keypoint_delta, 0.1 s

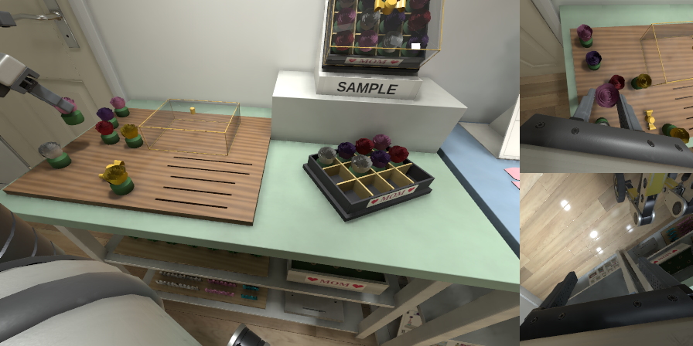R 401 249 -122, 0 100 0, -85 0 53, 110. L -454 207 459, 24 86 44, 88 0 -48, 39. Base. Head 32 42. Camera 342, 0 68 74, 100 0 0

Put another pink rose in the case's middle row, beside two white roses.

R500500500 L540485483466500519534500481
